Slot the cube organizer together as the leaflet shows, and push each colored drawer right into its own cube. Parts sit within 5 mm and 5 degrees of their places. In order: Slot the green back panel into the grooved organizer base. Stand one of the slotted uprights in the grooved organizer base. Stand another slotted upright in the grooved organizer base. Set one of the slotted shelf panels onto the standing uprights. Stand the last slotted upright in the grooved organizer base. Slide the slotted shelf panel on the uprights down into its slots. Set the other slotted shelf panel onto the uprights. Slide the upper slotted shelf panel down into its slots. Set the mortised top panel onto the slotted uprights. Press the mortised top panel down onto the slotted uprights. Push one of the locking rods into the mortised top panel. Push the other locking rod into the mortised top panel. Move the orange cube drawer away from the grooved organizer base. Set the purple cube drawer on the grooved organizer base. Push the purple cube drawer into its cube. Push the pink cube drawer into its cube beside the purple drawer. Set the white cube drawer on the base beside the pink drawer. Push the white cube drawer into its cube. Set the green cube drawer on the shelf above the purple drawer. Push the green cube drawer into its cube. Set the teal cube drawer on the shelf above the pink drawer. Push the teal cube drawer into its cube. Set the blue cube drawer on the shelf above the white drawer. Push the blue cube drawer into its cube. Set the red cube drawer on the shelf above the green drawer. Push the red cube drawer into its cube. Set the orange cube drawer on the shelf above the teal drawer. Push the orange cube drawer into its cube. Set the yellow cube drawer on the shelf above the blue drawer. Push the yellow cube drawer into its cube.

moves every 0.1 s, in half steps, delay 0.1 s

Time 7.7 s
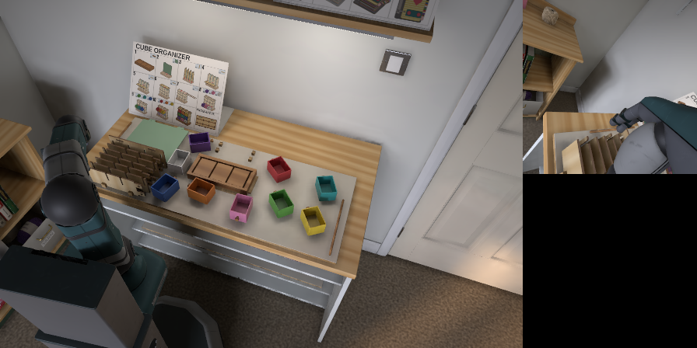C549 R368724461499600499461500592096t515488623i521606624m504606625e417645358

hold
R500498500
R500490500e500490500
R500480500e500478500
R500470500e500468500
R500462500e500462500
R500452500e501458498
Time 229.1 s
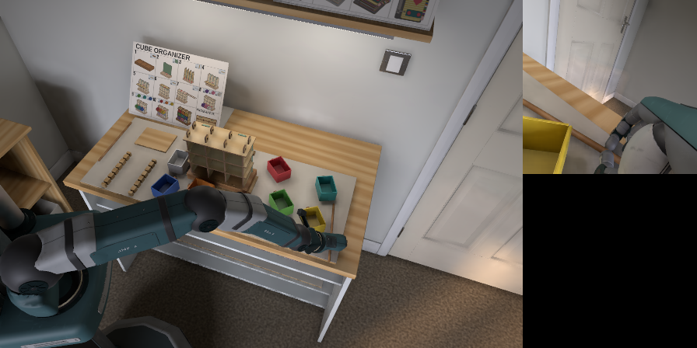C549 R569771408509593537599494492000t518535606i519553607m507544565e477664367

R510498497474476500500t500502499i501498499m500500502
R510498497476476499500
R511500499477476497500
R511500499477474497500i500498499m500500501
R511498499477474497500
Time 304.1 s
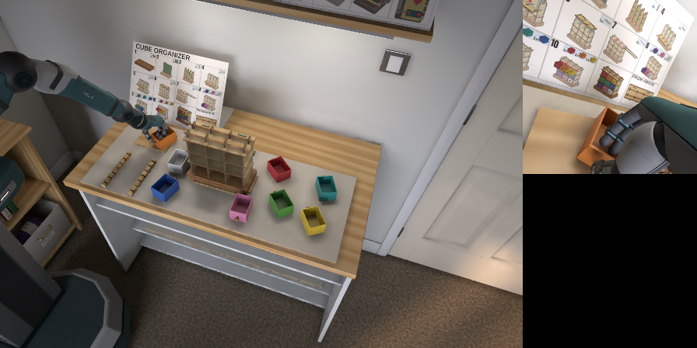C549 R408756517488599505576506564019t515530625i521564625m504564625e356636448

R476442514486474495500
R463460522476458492500
R451476530470444489500
R443486534469436488500
R437490535469432488500
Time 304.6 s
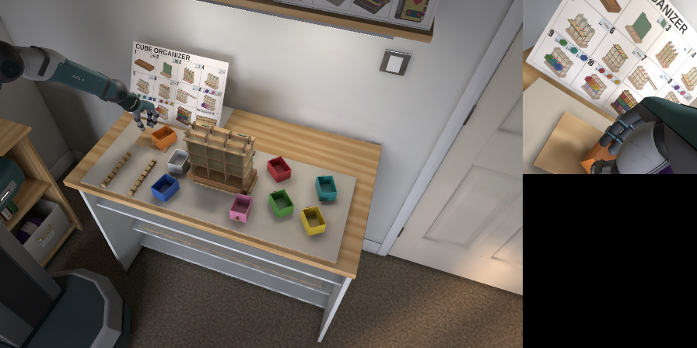C549 R398746522499598482547517587019t515530625i521564625m504564625e350631450

R436490534469430488500
R436492534471428488500
R437492532473428489500
R435492531473428492500
R441492527475432493500
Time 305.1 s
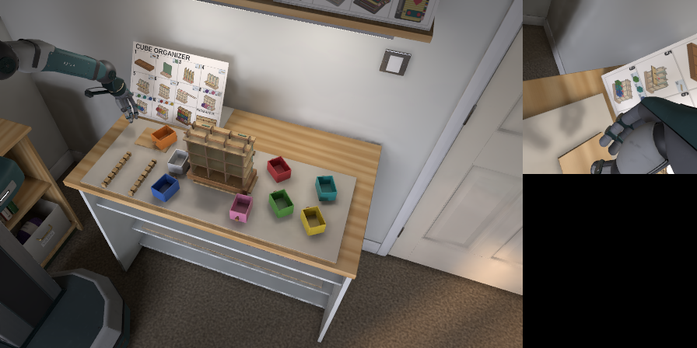C549 R383744530527590465488539591019t515530625i521564625m504564625e342635457

R462496516485456496500
R485498506
hold
hold
B501500500
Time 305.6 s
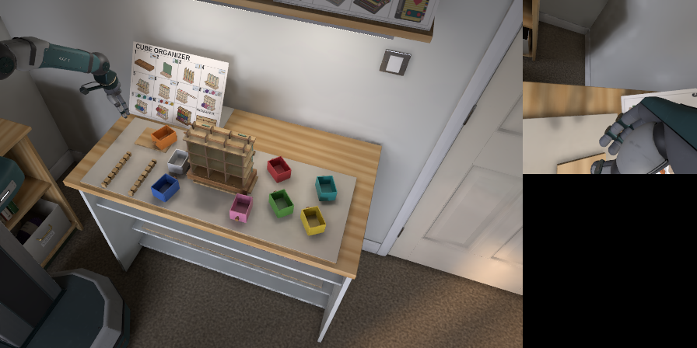C549 R379743532535587465472545584019t515530625i521564625m504564625e339637459

R500500500 B507500503
B519500508
B533500513
B546501517
B555501521
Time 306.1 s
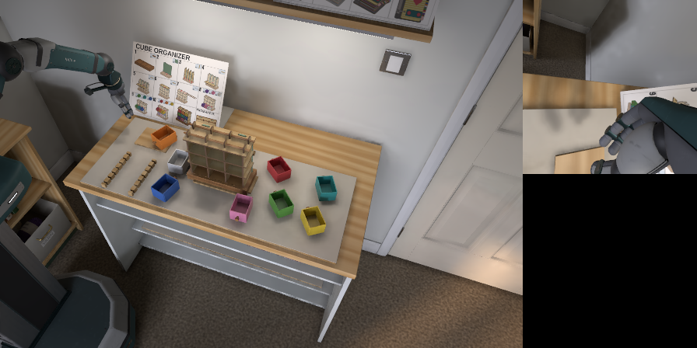C549 R386743531536587466469545584019t515530625i521564625m504564625e349637457

R500500500 B561501523
B563501524
B562501525
B558501523
B550501520
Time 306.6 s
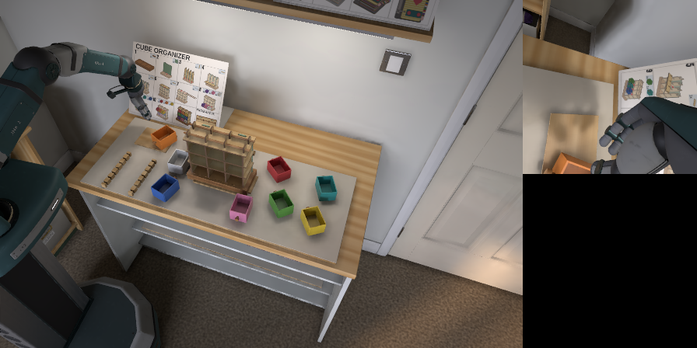C549 R405743529539587470462545581019t515530625i521564625m504564625e374637452

B539501515
B526500509
B512500503
B508500498
B517500493
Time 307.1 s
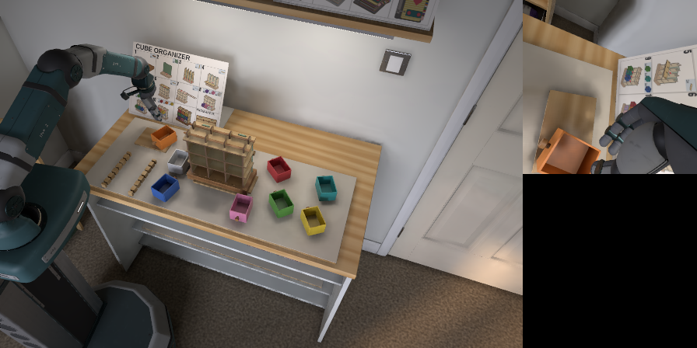C549 R412743529540587471460545579019t515530625i521564625m504564625e384637451

B532500487
B544500483
B554499478
R501500498 B560499476
B563499476
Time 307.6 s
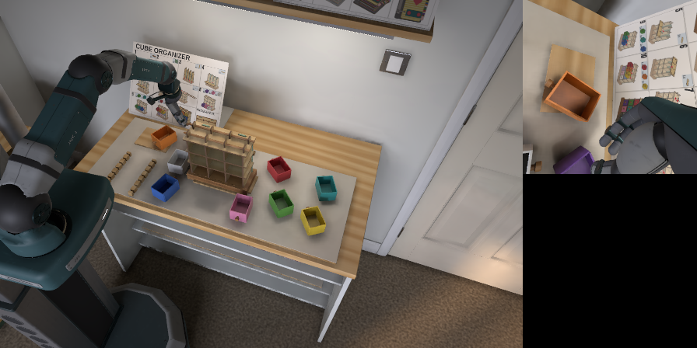C549 R445743519538587468465545582019t515530625i521564625m504564625e412637443

R501500498 B563499476
B559499476
B551499480
B541499484
R496498502 B529500489
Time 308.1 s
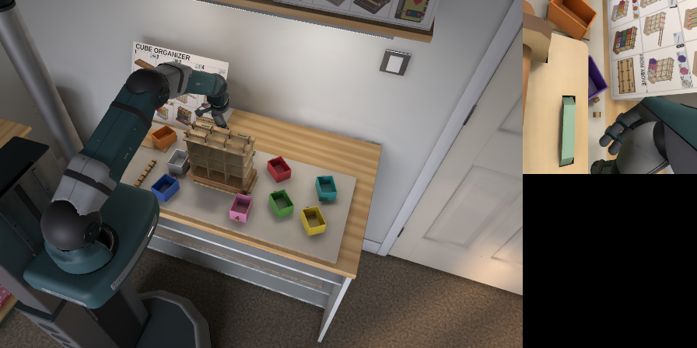C549 R484743504535587465471545584019t515530625i521564625m504564625e445637431

B515500495
hold
hold
hold
hold
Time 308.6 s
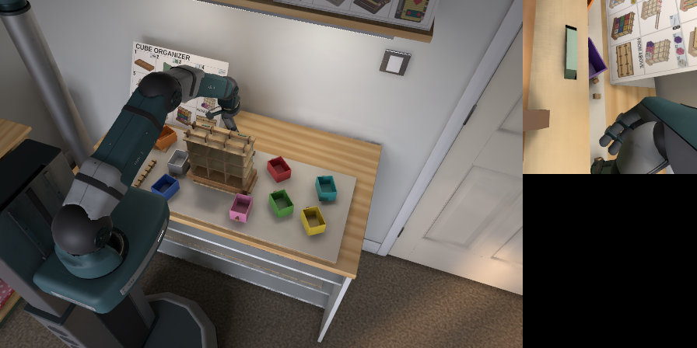C549 R488743503535587465472545585019t515530625i521564625m504564625e449637430

hold
hold
hold
hold
R476506512491470498500
